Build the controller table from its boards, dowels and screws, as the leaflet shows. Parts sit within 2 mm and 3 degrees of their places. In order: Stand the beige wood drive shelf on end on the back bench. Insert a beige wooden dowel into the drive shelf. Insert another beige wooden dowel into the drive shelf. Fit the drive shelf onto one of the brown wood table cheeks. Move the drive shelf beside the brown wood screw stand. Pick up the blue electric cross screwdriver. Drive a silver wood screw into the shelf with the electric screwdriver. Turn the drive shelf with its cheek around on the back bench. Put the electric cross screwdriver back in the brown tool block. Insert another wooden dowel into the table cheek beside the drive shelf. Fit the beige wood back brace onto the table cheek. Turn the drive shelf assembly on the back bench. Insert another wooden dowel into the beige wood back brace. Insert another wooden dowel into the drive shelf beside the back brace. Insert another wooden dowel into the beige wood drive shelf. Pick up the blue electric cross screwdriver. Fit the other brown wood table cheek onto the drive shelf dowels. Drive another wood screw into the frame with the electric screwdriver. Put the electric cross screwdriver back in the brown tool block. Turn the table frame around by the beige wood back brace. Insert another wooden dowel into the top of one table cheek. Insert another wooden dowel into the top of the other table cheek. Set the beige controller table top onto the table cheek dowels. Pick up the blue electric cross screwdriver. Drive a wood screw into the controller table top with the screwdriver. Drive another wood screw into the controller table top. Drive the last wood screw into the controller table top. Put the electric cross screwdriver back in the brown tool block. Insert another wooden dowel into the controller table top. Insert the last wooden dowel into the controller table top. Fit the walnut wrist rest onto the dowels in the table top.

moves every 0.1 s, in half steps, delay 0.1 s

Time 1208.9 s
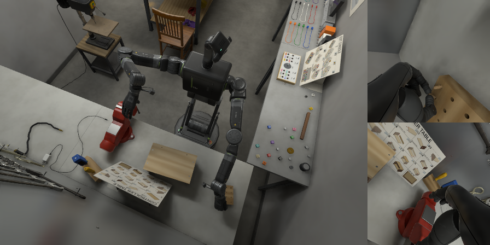C566 R420761393484599507459500409096t515488623i521605624m504606625r487607621l472604602e403735481 L561835258548587505528479594000t518464607i519448608m507456567r490459559l479459553e575766347

hold
hold
hold
hold
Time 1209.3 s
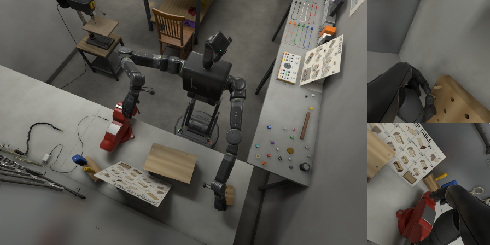C566 R420761393484599507459500409096t515488623i521605624m504606625r487607621l472604602e403735481 L561835258548587505528479594000t518464607i519448608m507456567r490459559l479459553e575766347

hold
hold
hold
hold
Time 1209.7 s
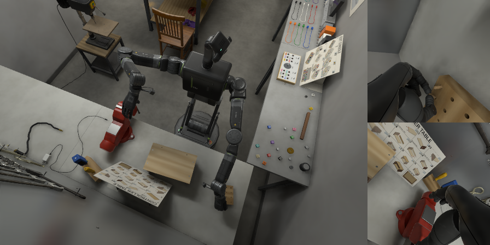C566 R420761393484599507459500409096t515488623i521605624m504606625r487607621l472604602e403735481 L561835258548587505528479594000t518464607i519448608m507456567r490459559l479459553e575766347

hold
L504498502496500504500
L507500502493500510500
L510498502487500518500i501504498
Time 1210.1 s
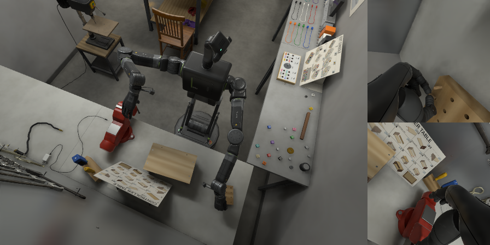C566 R419761393485599507459500409096t515488623i521605624m504606625r487607621l472604602e403735481 L561835258547588503529482594000t518464607i519448608m507456567r490459559l479459553e577765347

L508498503484500524500
L508498506481500526500t501496498i501504497m500500499e583482501
L507498507479500528500t501495498m500500498r500499499l500500499e576484505
L508498506479500528500t501494498i501504497m500500497r500499498
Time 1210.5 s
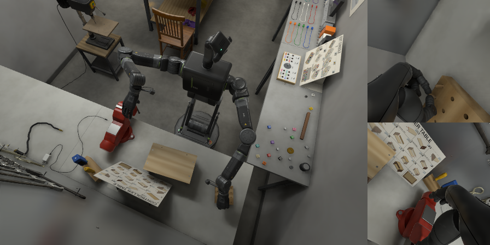C566 R420761393484599507459500409096t515488623i521605624m504606625r487607621l472604602e403735481 L561835258532594491530498595000t518465607i520449607m507456566r490459559l479459553e593762346

L507498507479500528500t501493497i501505497l500499498
L506498506481500526500t500496498i500503498r500499498
L506500506484500524500r500500499
L504502504490500515500t500497499m500500501r500500501l501501501
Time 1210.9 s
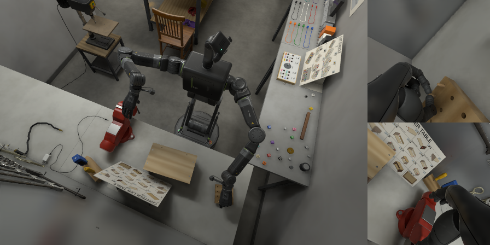C566 R420761393484599507459500409096t515488623i521605624m504606625r487607621l472604602e403735481 L562835258514596478529518594000t518464607i520448607m507456564r490457557l478458551e607762349

L503504503494500508500i500502499
Lt500499500i500501500r500499500l500500501
Lt500501500i500499500m500500499r500500499l500499499
Lt500502500i500499500r500500499
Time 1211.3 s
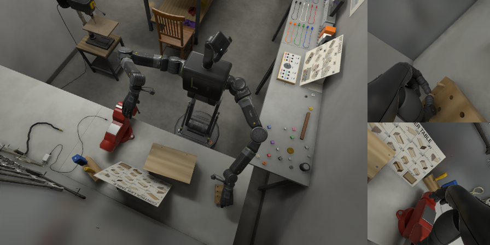C566 R420761393484599507459500409096t515488623i521605624m504606625r487607621l472604602e403735480 L562836258508596474528523593000t517465607i519448607m507456565r490457557l478459552e611764350

Lt500502500i500498500l500500499
Lt500503500i500497500
Lt500504500i500496500
Lt501502500i500494500m500501503r500501502l500500501
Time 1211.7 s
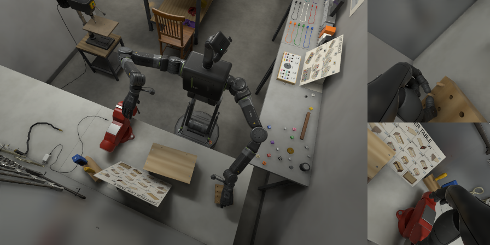C566 R420761393484599507459500409096t515488623i521605624m504606625r487607621l472604602e403735480 L562836258509596474528523593002t517468607i519445607m507456564r490458557l478458551e611764350

Lt500499500m500500506r500501504l500501503
Li499497501m500500506l501503504
L500498503501500499500m500500506r500503504l501502505
L500500503506500492500m500500505r500502504l500500503
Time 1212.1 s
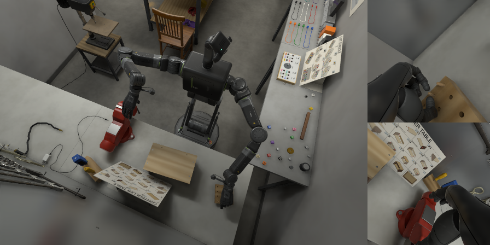C566 R420761393484599507459500409096t515488623i521605624m504606625r487607621l472604602e403735480 L562836258509596474528523593004t517467607i519440608m507456570r490459561l478461555e611764350

L500502503512500483500l500500503
L499502501513500479500r500500502
L497502503513502482500t500499500
L498502504r500499501l501500501
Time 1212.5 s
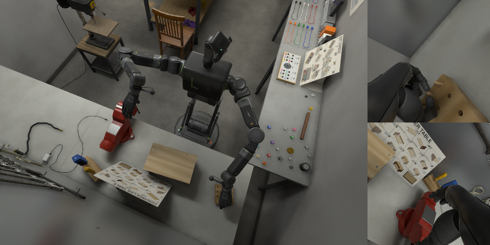C566 R420761393484599507459500409096t515488623i521605624m504606625r487607621l472604602e403735480 L562837259519596482530512595004t517467607i518439608m507456574r490461564l478461558e606762349

L501500504502500496500r500499501
Lr500499501
Lt501501500
hold
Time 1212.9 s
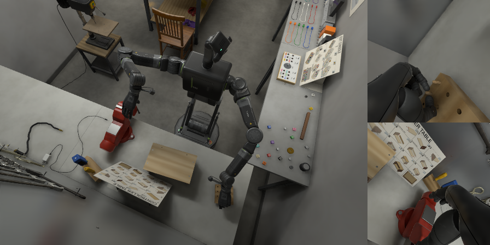C566 R420761393484599507459500409096t515488623i521605624m504606625r487607621l472604602e403735480 L562837259522596484531509595002t517465606i518439608m507456574r490460566l479461559e604762348

Lt501502501
hold
hold
Lt501502501
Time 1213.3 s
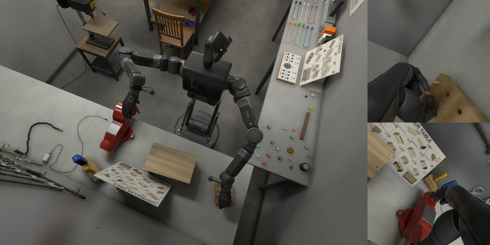C566 R420761393484599507459500409096t515488623i521605624m504606625r487607621l472604602e403735480 L562837259522596484531509595003t517466606i518439608m507456574r490460566l479461559e604762348

hold
hold
L501500501
hold
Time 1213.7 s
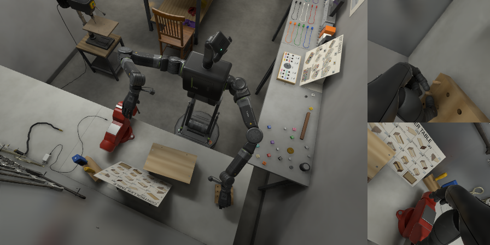C566 R420761393484599507459500409096t515488623i521605624m504606625r487607621l472604602e403735480 L562837259522596484531509595003t518466606i518439608m507456574r490460566l479461559e604762348

Lt500502501
hold
hold
hold
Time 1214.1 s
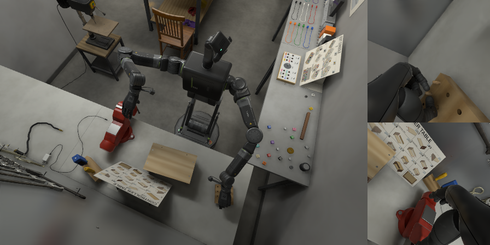C566 R420761393484599507459500409096t515488623i521605624m504606625r487607621l472604602e403735480 L562837259522596484531509595004t517467606i518439608m507456574r490460566l479461559e603762348

Lt501502502
hold
hold
L501500501
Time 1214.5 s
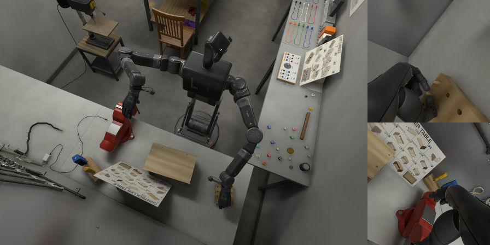C566 R420761393484599507459500409096t515488623i521605624m504606625r487607621l472604602e403735480 L562837259522596484531509595004t518467606i518439608m507456574r490460566l479461559e603762348

Lt500502502
hold
hold
hold
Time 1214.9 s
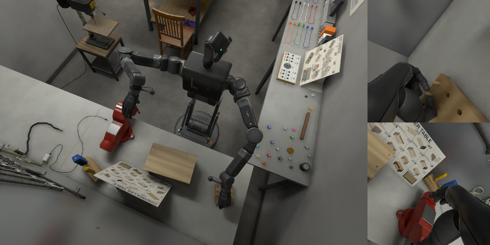C566 R420761393484599507459500409096t515488623i521605624m504606625r487607621l472604602e403735480 L562837259522596484531509595004t517467607i518439608m507456574r490460566l479461559e603762348

hold
Lt501502501
hold
hold
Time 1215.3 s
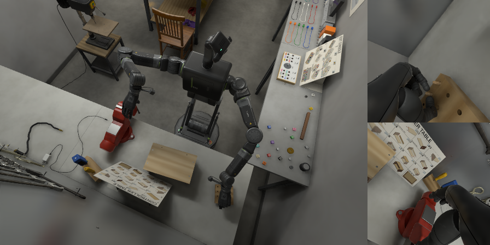C566 R420761393484599507459500409096t515488623i521605624m504606625r487607621l472604602e403735480 L562837259522596484531509595004t517467607i518439608m507456574r490460566l479461559e603762348

hold
hold
hold
hold
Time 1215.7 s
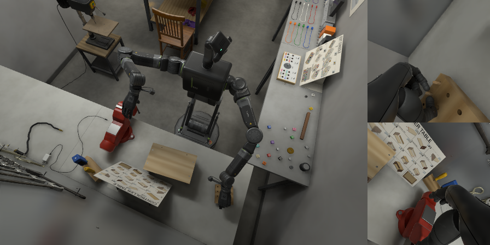C566 R420761393484599507459500409096t515488623i521605624m504606625r487607621l472604602e403735480 L562837259522596484531509595004t517467607i518439608m507456574r490460566l479461559e603762348

hold
Lt501502501
hold
hold
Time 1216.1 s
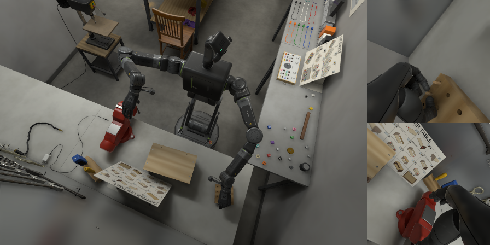C566 R420761393484599507459500409096t515488623i521605624m504606625r487607621l472604602e403735480 L562837259522596484531509595004t518467606i518439608m507456574r490460566l479461559e603762348

Lt501501500
hold
hold
hold
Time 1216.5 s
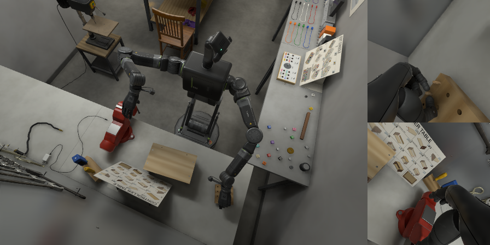C566 R420761393484599507459500409096t515488623i521605624m504606625r487607621l472604602e403735480 L562837259522596484531509595004t518467606i518439608m507456574r490460566l479461559e603762348

hold
L501500499
L499500496t500499501i500503500
Lt500496501i501505500
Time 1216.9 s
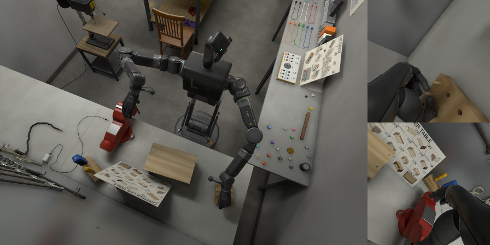C566 R420761393484599507459500409096t515488623i521605624m504606625r487607621l472604602e403735480 L562837259522596484531509595004t518467606i518440608m507456574r490460566l479461559e603762348

Li501505500
Lt500496500i500505499
Li500505500
Lt500502499i500501499
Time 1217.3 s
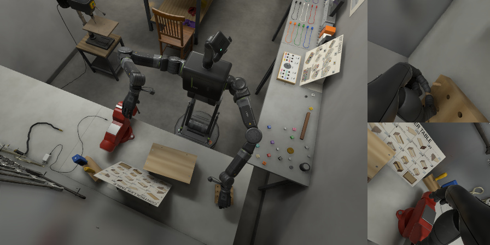C566 R420761393484599507459500409096t515488623i521605624m504606625r487607621l472604602e403735480 L561837259522596484531509595000t517464606i519445608m507456574r490460566l479461559e602762348

Lt501499498i501502498m500500499r500500499l500500499
Lt501496497i501504497m500500497r500500497l500500497
L501498501
L501492501t501495498i501505498m500500497r500500497l501500497
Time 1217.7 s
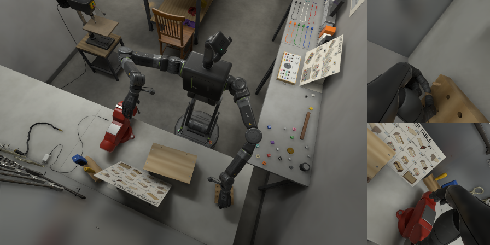C566 R420761393484599507459500409096t515488623i521605624m504606625r487607621l472604602e403735480 L562837258522596484531509595000t517464605i519447607m507456572r490460564l479461557e602762348

L501486501t501496499i501504499m500500497r500500497l501499498
L501482501t500498500i500502500m500500497l501499498
L501482501i499501500m500500497r500500497l500499498
Lm500500497r499499498
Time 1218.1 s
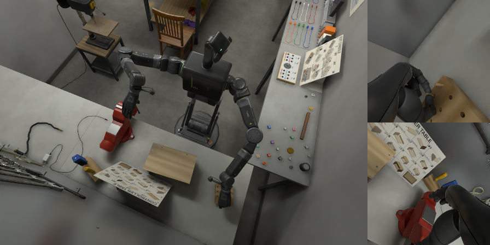C566 R420761393484599507459500409096t515488623i521605624m504606625r487607621l472604602e403735480 L562835258522596483531509595000t517464606i519447608m507456568r491460560l479460554e603761348

L501494501m500500499
Lt501497499i501503499
hold
hold
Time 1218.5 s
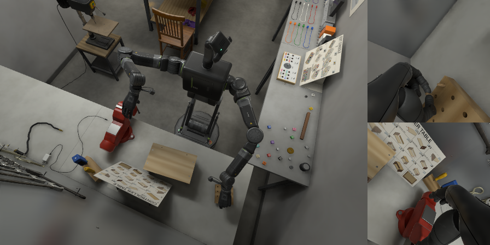C566 R420761393484599507459500409096t515488623i521605624m504606625r487607621l472604602e403735481 L562834258522596484531509595000t517464606i519447608m507456567r490459559l479459553e604761348

hold
hold
L500498503
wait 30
L491484508503506500500
L481468518503512500500e511474500
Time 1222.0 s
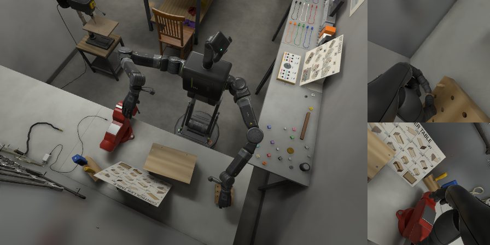C566 R420761393484599507459500409096t515488623i521605624m504606625r487607621l472604602e403735481 L562834258522596483531509595000t518464606i520447608m507456567r490459559l479459553e604761348

L464450532503520500500
L451442544504524502500
L435442553504526502500
L426446559504528502500t501496498i500503498r500499500
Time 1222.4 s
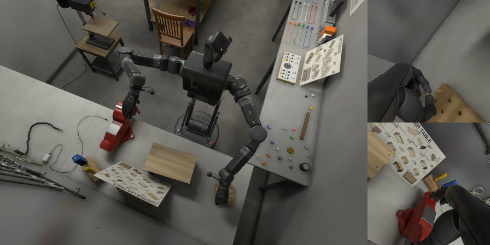C566 R420761393484599507459500409096t515488623i521605624m504606625r487607621l472604602e403735481 L554826264520596483543507590000t518464606i520447608m507456567r490459559l479459553e607755348

L420452564504528502500t501497499e499470499
L420456564504526502500
L420460567503524500500i500502499m500500499
L420462567504524502500
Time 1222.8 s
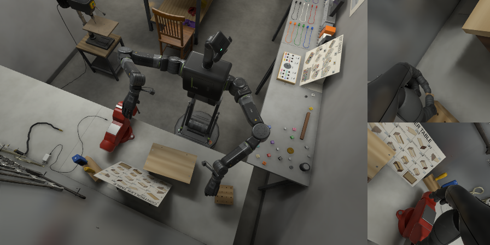C566 R420761393484599507459500409096t515488623i521605624m504606625r487607621l472604602e403735480 L538816277516597482559505580000t518464606i519447608m507456567r490459559l479459553e608749348

L422464569503524503500m499500500
Re500500500 L419464571503524503500m500500501e473480495
L422468571501524501500e470478495
L420472573501524501500e465480495
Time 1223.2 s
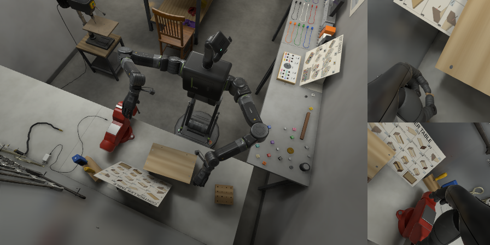C566 R420761393484599507459500409096t515488623i521605624m504606625r487607621l472604602e403735480 L520808291511598481572505569000t518464606i519447608m506456566r490459559l479459553e604746347

L422472574501522501500
L422474574501522501500
L423474576500524503500
L426478576500524503500
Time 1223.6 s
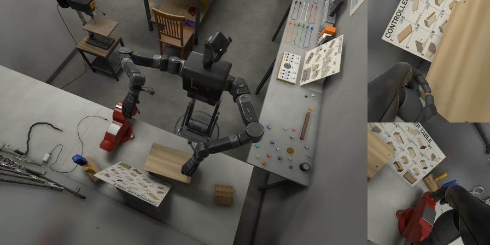C566 R419761393484599507459500409096t515488623i521605624m504606625r487607621l472604602e403735480 L503803306507598480583505556000t518464606i519447608m507456567r490459559l479459553e596743346

L424480577500524503500e452488499
L424484577499526501500e445488500
L423486579497526503500e443494501
L426492579497526503500e440496504
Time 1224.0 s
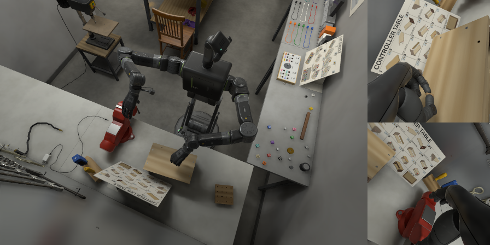C566 R419761393484599507459500409096t515488623i521605624m504606625r487607621l472604602e403735480 L486799321503598478592506540000t518464606i519447608m507456567r490459559l479459553e585741345

L426498579497528503500
L427508577496530501500
L432520568496530501500
L442534552494528500500
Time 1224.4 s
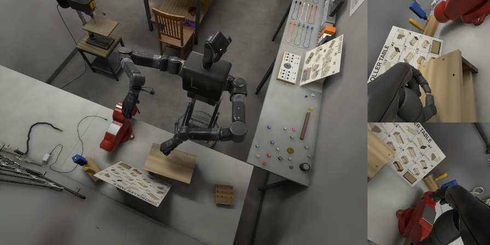C566 R419761394484599507459500409096t515488623i521605624m504606625r487607621l472604602e403735480 L469799338497597476598508520000t518464606i519447608m507456567r490459559l479459553e572741346

L461536532496520501500t500497498i501503498l500500501
L478532518497512503500t500497499
L494518506499504501500
Li500503499
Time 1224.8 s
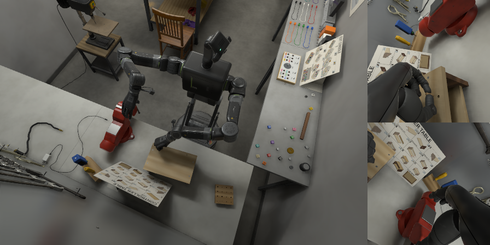C566 R419761393485599507459500409096t515488623i521605624m504606625r487607621l472604602e403735480 L459806345493596474600508505000t518464606i519447608m507456567r490458559l478459554e564746348

hold
hold
hold
hold
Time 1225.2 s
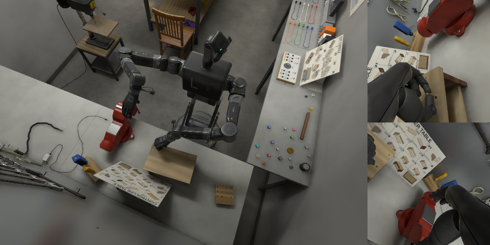C566 R419761394484599507459500409096t515488623i521605624m504606625r487607621l472604602e403735480 L459807345493596474600508505000t518464606i519447608m507456567r490458559l478459554e563747348

L504498499e496492501
hold
hold
hold
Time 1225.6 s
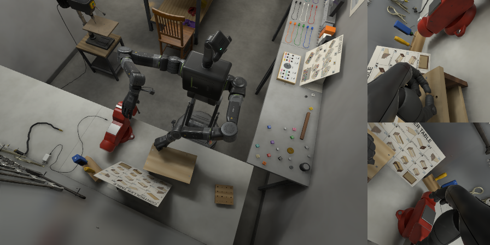C566 R419761393484599507459500409096t515488623i521605624m504606625r487607621l472604602e403734480 L459807345493596474600508505000t518464606i519447608m507456567r490458559l478459554e563746348

hold
hold
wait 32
Lt499497498
hold
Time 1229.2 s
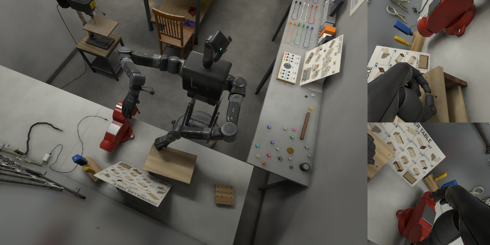C566 R419761393484599507459500409096t515488623i521605624m504606625r487607621l472604602e403734480 L459807345493596474600508505000t518464606i519447608m507456567r490458559l478459554e563746348

hold
hold
hold
hold
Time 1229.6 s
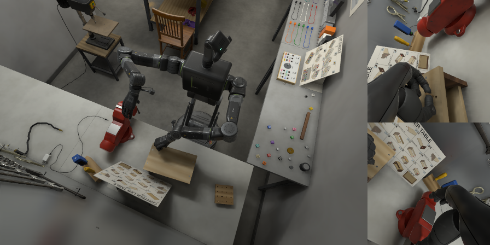C566 R419761393484599507459500409096t515488623i521605624m504606625r487607621l472604602e403734480 L459807345493596474600508505000t517464606i519447608m507456567r490458559l478459554e563746348

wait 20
Lt501497499
hold
hold
hold
hold
